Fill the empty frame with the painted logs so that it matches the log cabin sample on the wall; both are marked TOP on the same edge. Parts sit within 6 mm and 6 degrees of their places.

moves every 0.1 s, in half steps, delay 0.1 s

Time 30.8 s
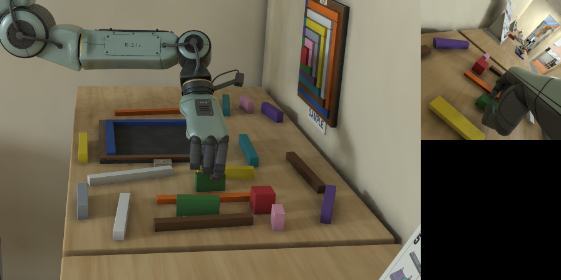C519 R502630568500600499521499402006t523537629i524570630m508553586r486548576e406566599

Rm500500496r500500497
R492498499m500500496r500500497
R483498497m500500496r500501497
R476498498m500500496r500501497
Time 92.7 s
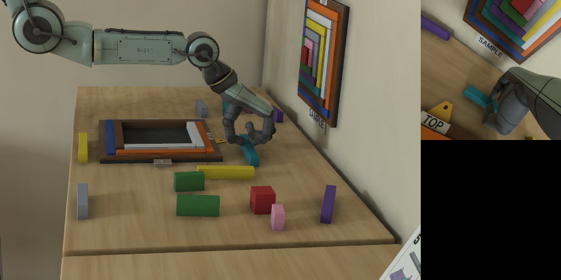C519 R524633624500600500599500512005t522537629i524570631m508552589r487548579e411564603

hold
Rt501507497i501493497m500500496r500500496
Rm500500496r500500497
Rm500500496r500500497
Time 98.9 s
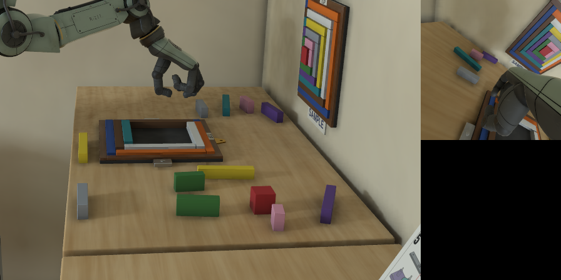C519 R482619677498600500600502508014t522533629i523579631m508553589r487548579e393567610

R571486597500504497500
R567488592502504499500
R564488587502504499500
R559488581502504496500
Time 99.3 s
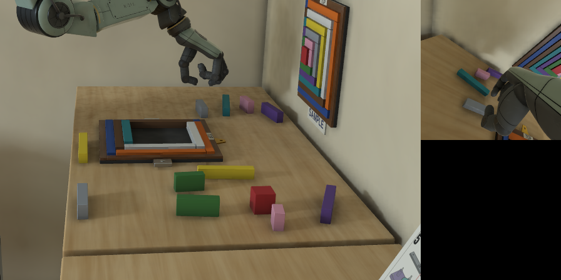C519 R498617699498600499600502504014t522533629i523579631m508553589r487548580e410559630

R552490571502504496500
R545492561502504499500
R537494550502502499500
R526496533
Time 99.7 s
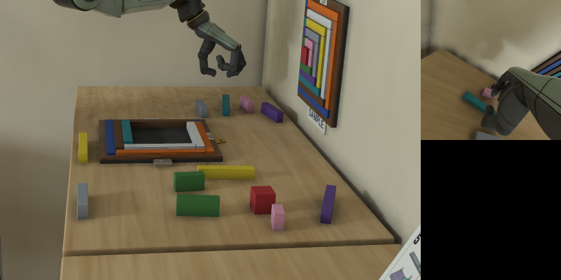C519 R509614715499600499600501501014t522533629i523579631m508553589r487548580e423546647

R512498513
hold
R499500498
hold
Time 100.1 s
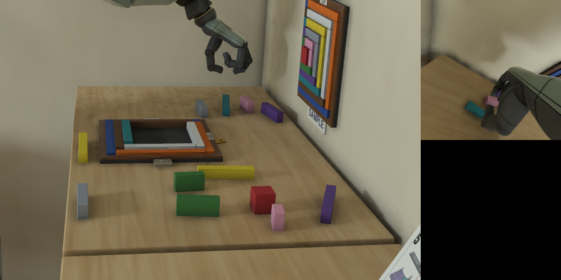C519 R513614720500600499600500501014t522533629i523579631m508553589r487548580e427541652

R500502500
R500514500500502500500e500512500
R500530500e500530500
R499542498e500542500
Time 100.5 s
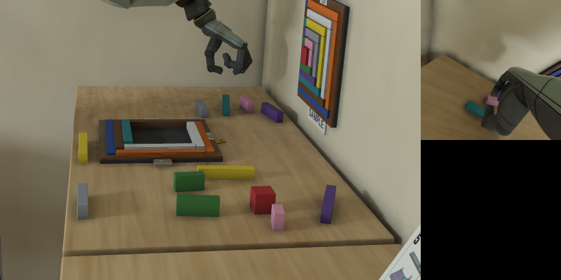C519 R513615720500600500600500500014t522533629i523579631m508553589r487548580e427542652

R500544500e500542500
R500542500e500542500
R500528500e499536498
R499512498
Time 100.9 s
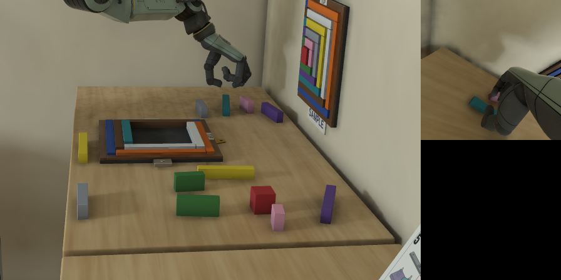C519 R513625720500600500600500500014t522533629i523579631m508553589r487548580e427551652

hold
R500500500
hold
hold
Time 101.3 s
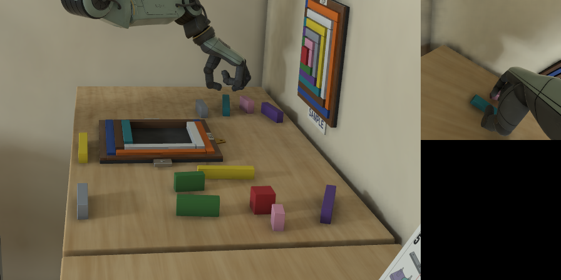C519 R513626720500600500600500500014t522533629i523579631m508553589r487548580e427553652

R502514499
R503528498
R503528498
R502520499
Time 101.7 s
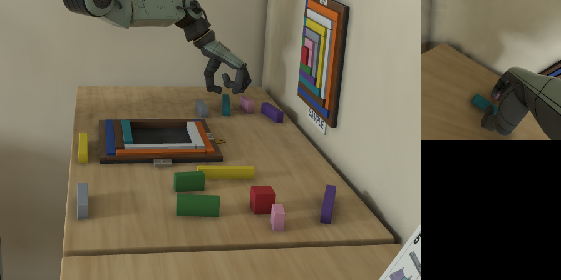C519 R513629720500600500600500500014t522533629i523579631m508553589r487548580e428552652

R500512500
R500506500
R500502500
hold
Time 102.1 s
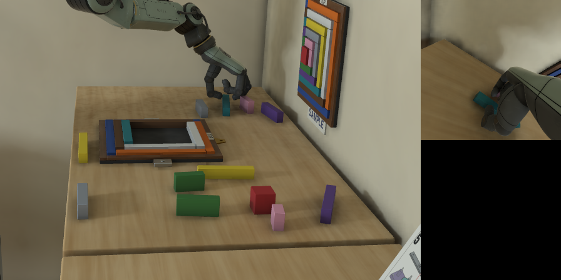C519 R513633720500600500600500500014t522533629i523579631m508553589r487548580e429551653

hold
Rt500502500i500498500
Rt500505500i501495500
Ri501495500
Ri501495500
Ri500495500
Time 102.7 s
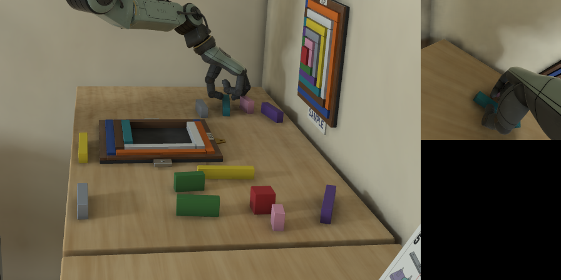C519 R513633720500600500600500500008t522537629i524575631m508553589r487548580e429551653

Rt500501500i500495500
Rt500502500i500495500
Rt500500499i500498499
Rt501502498i501497497m500500497r500501497
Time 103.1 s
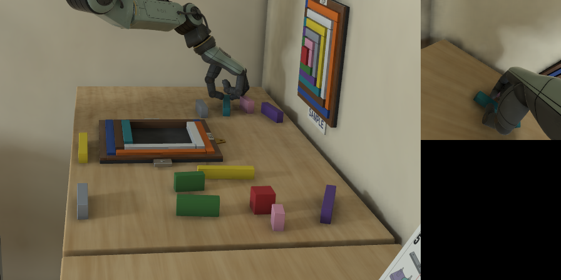C519 R514633720500600500600500500005t522538629i524571632m508553589r487548580e429551653

Rt501505497i501495496m500499496r500500496
hold
R500492500t500507497i501493497m500500496r500500497
R500482500m500500496r500500497
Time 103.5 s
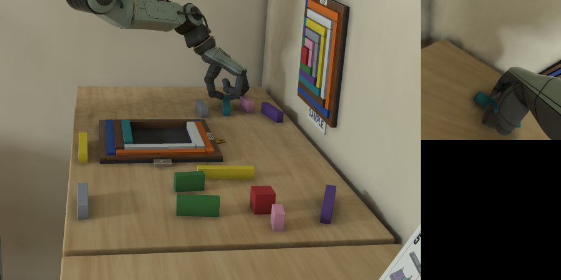C519 R513633720500600500600500500005t522537628i524571630m508552586r487549576e429551653

R498464497502498499500i501493498m500500496r500500497
R494454492500494500500m500500496r500501497
R485464479500486500500m500500496r500501497
R476476468500476500500
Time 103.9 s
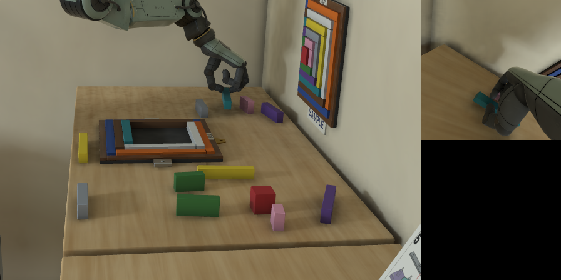C519 R513626719500600500600500502005t522537629i524570631m508552581r487549572e426555650

R469486461498472501500t501507497m500501497r500501497
R464488454498466501500
R460492445500458500500
R453496440500454500500m500501499r500501498
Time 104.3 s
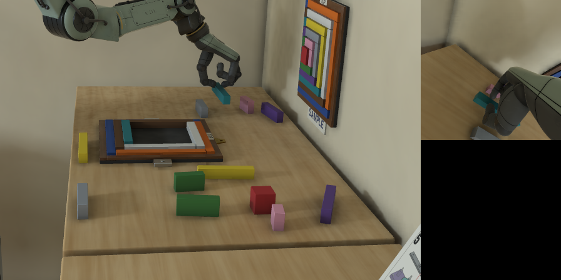C519 R508622712500600500598500519005t522537629i524570631m508553577r487550569e418566637

R450498435500452500500
R449500433500450503500
R449502433500450503500
R450502435500450500500
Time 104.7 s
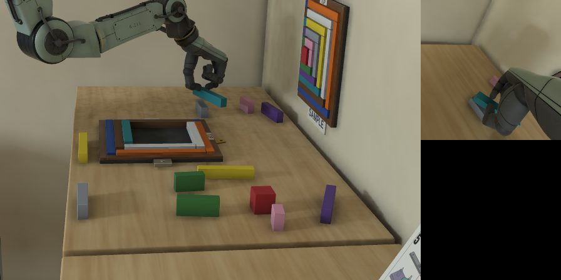C519 R496621697501600500583500556006t522537629i524570631m508554576r487551567e408575621

R449502433498450501500
R450502432500450503500
R449502433500450503500
R449502433500450503500
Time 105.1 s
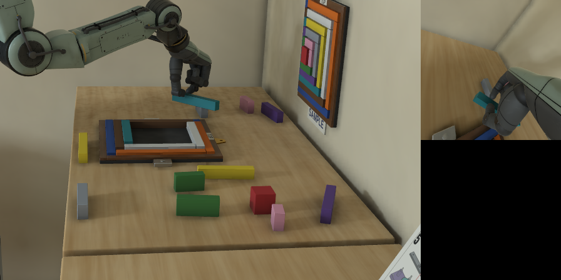C519 R485621682501600500556499583006t522537629i524570631m508554576r487551567e399579610

R450502435500450503500
R450502435498450501500
R450504435498450501500
R452506438498454504500
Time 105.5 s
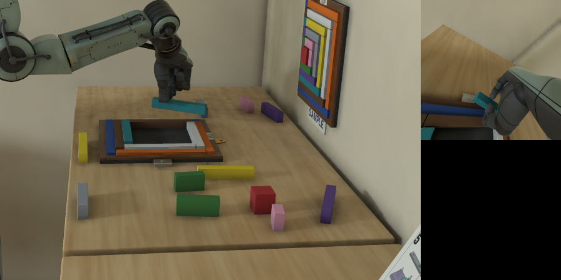C519 R473621667502600501521499598006t522537629i524570631m508554576r487551567e393580604

R460504445498460504500
R469504458498468501500
R478506469498478501500
R487504482497486502500
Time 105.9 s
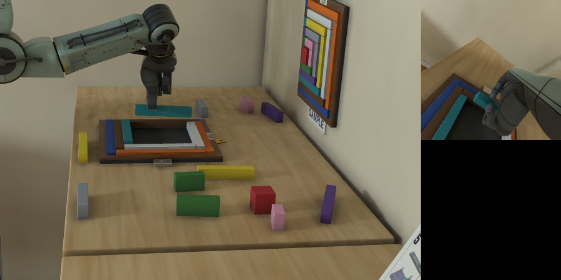C519 R464621656502600501490499600006t522537629i524570631m508554576r487551567e390580601

hold
hold
hold
R500508500503506498500
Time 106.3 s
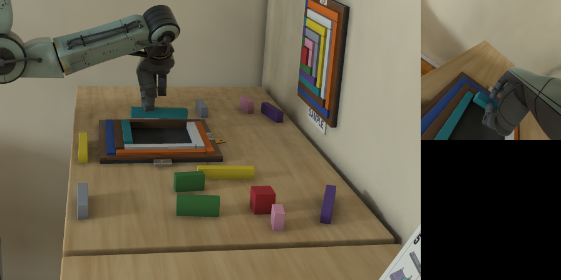C519 R463622653501600500484500599006t522537629i524570631m508554576r487551567e391580601

R499514498506508495500
R499516498505506496500
R500512500
R496508501
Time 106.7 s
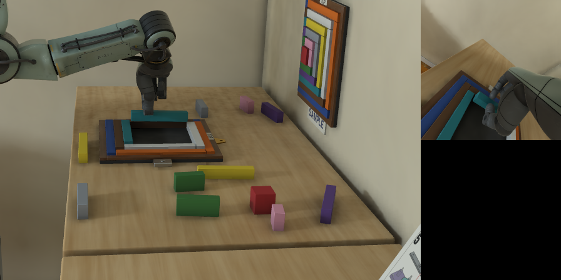C519 R463624653503600503488498599006t522537629i524570631m508554576r487551567e388580600

R494504502
R494508502
R497512502
R500516503
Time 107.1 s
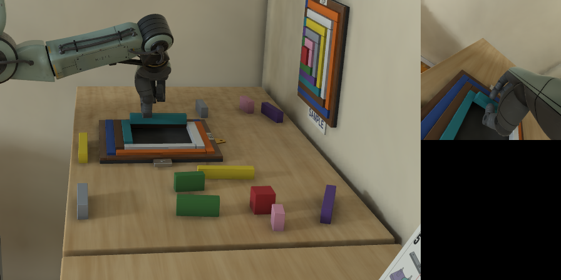C519 R462626654503600503488498599006t522537629i524570631m508554576r487551567e386581600

R502518503
R501516502t502507497i501493496r500501500
R500510500
R500506500
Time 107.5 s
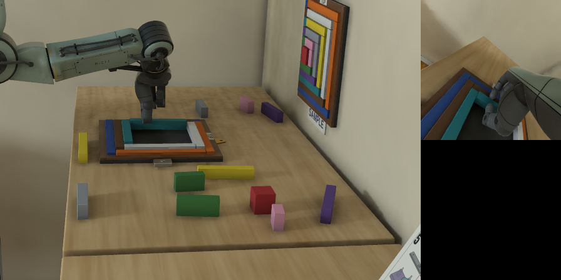C519 R462630654503600503488498599006t522537629i524570631m508554576r487551567e387581600

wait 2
Rt501503499i501497498
Rt499500500i500499500
R501502502t500499500i500501500
R501500502
R500490500t500498500i500502500
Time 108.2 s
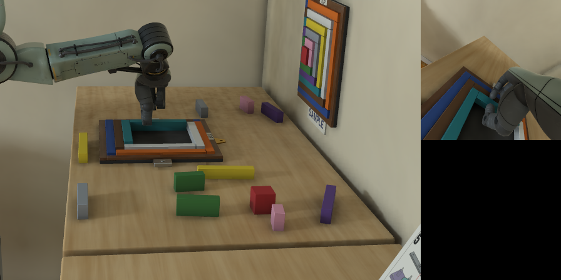C519 R462631654503600503488498599007t522537629i524571631m508554576r487552567e386581600

R500482500t500498500i500502500
R499478498500508497500t500495500i499507500m500499505r500498505
R496480495499518496500t500493500i498510499m500498509r500498506
R496486491499530496500t500496500i499508499m500498509r500499506
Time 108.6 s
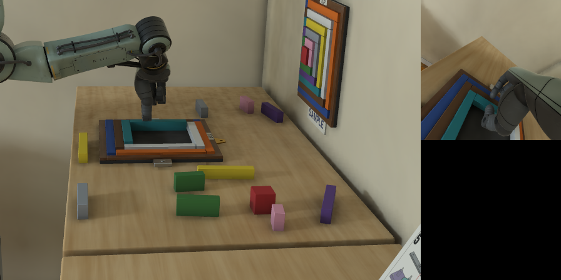C519 R462627654504600503491498600011t522534629i524574631m508554577r487552568e385581600

R495492489500540493500t500499500m500500507r500499507
R492494489497546490500t501502500m500500505r500499506
R489496485496550488500r500498505
R488496484496552488500t500501500
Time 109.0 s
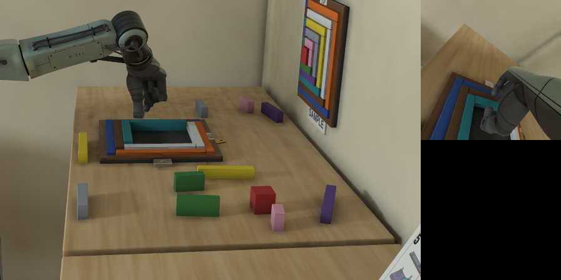C519 R461625652511599499524499597017t522531629i523582630m508552588r487549578e374580596

R487496482495550489500
R486498481493548490500
R486500481494548492500
R482500476494546492500
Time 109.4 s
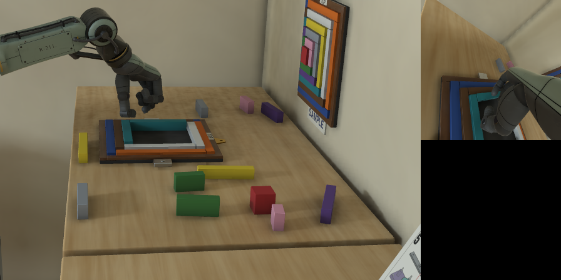C519 R458624647515598489559500581017t522531629i523582630m508552589r487548579e361578589

R478500474492544493500
R473500470491544494500
R467500465491544494500
R458502456491544494500
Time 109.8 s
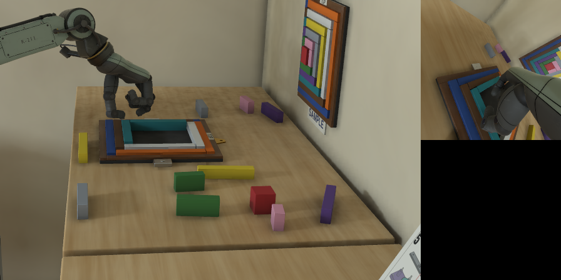C519 R453624640514597479583500556017t522531629i523582630m508552589r487548579e356575580

R444504444489544495500
R433506435489544498500
R428506436492534499500
R433508442493524500500
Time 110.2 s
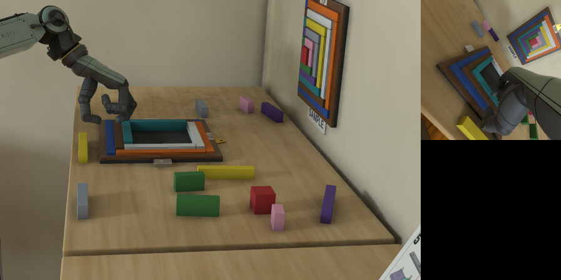C519 R440625627509595470597499526017t522531629i523582630m508552589r487548579e355571566

R448512456494514502500
R464512472
R482508486
hold
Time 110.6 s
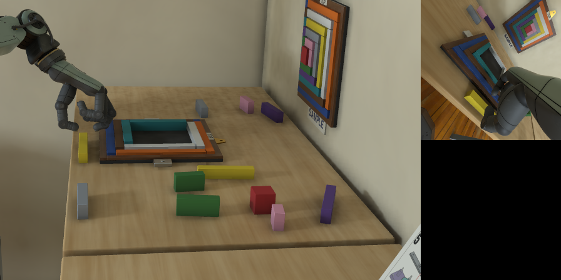C519 R430627618506594467598500518017t522531629i523582630m508552589r487548579e357566553

hold
R498502501
R497512500498502501500t500503500i500497500
R497524500t500504500i500495500
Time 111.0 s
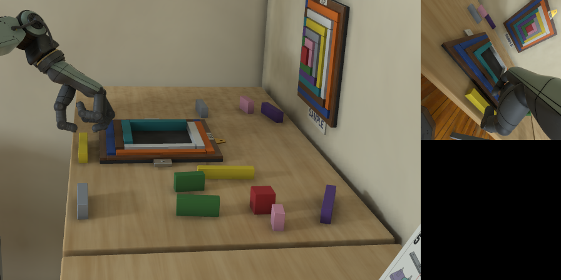C519 R430627618506594466598500518017t522531629i523582630m508552589r487548579e357566553

R498526501t500504500
R500520500t500503500i500495500
R500512500i500495500
R500506500t500502500i501495500
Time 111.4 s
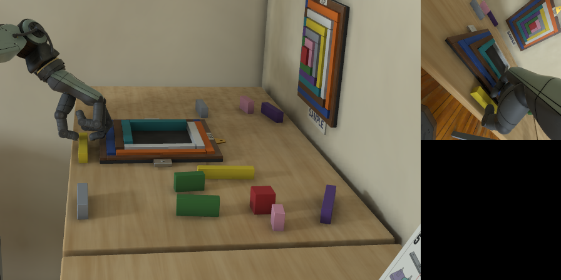C519 R430632618505594466599501517009t522536629i524576630m508552589r487548579e358567553

Rt500502500i501495500
Rt500503500i501495500
Rt500498500i499500500
Rt500501499i500499499
Rt500502498i500498498m500500497r500501497
Rt501504499i501496499m500500496r500500496
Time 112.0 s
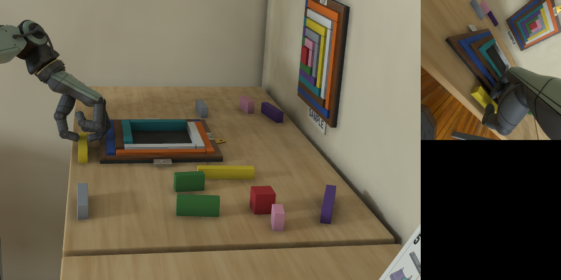C519 R430632618505594466599501517006t522536629i524571631m508552589r487548579e358567553

Ri501496499
Rt501504499i501495499m500500496r500500497
R500502500t501506498i501495498m500500496r500500497
R500500500i501494498m500500496r500500497
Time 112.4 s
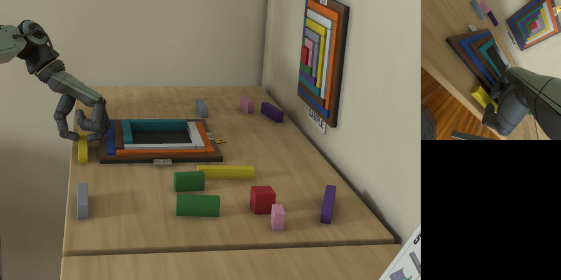C519 R430632618505594466599501517005t522537629i525571631m508552585r487548575e358567553

R500494500t501507497i501493497m500500496r500501497
R500484500m500500496r500501497
R507468502t500505498i500496498r500501497
R518458507499502498500t500504498m500501499r500501498
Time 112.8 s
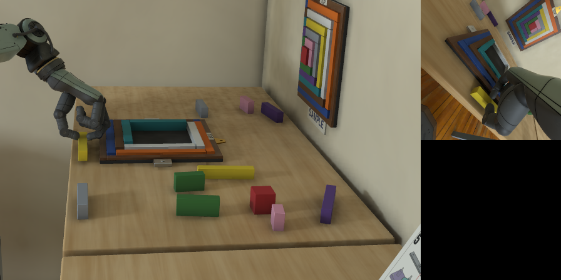C519 R430631618505594466599501517005t522537629i525570631m508552579r487549571e358567553

R543458518r500501500
R570464528m500501501
R589474534
R602484537t501505498
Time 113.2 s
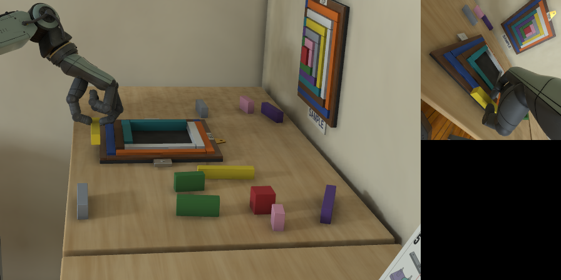C519 R437623621505594466599500516006t522537629i524570631m508553578r487550570e356571564

R604492538500502500500t501506498i501495497m500500499r500501499
R603498539i501494497m500500498r500501498
R604500540t500507497
R601500540500500497500t500508497i501493497m500501498
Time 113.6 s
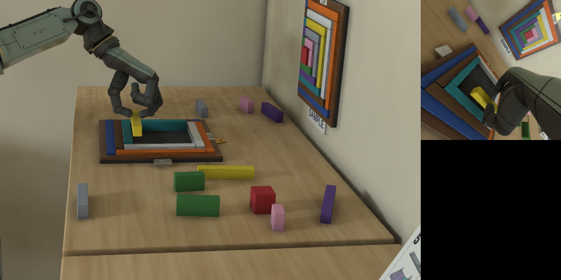C519 R462620630504594465599502515006t522537629i524570631m508553578r487551569e366579585

R592502534r500500499
R580504531t501508497
R558504525
R537506517
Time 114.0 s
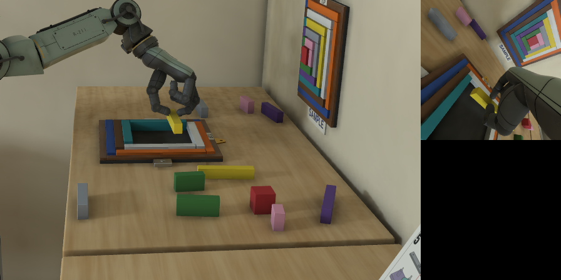C519 R482621638504594465599501514006t522537629i524570631m508554576r487551568e382581599

R517504510
R505500504
Rt501507497i501494497
Rt501505498i501496498
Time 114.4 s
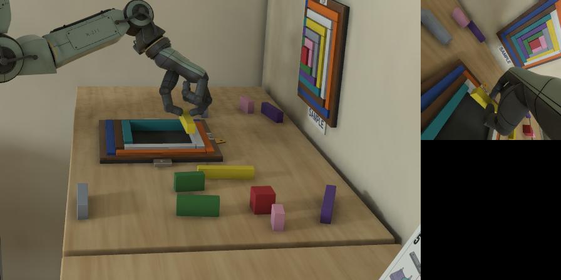C519 R488621640505594465599501515006t522537629i524570631m508554576r487551568e387580602

R500502500t501504498m500499501r500500501
R498510501505502504500m500499502r500499502
R498518501508502507500m500499503
R500518500r500499502
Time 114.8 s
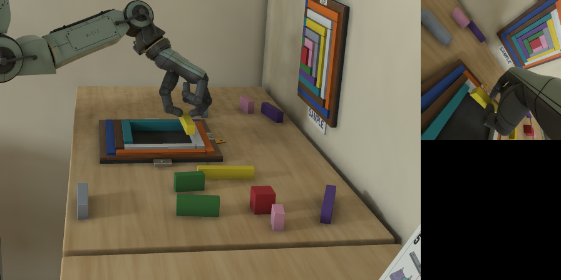C519 R487622641503594467599501514006t522537629i524570631m508554577r487551568e387580602

R500514500
R500508503
R499504506
R501506504
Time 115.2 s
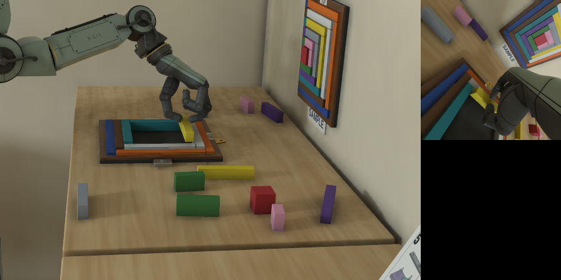C519 R487626641502595469599503514006t522537629i524570631m508553579r487550570e387580602

R504512502
R504516499
R503518498
R502516499
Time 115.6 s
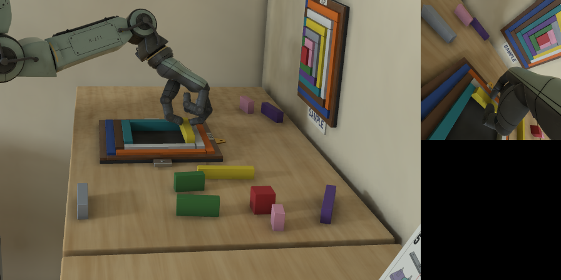C519 R488628641502595469599503514006t522537629i524570631m508553579r487550570e387580603

R500512500
hold
hold
R500504500i500497499
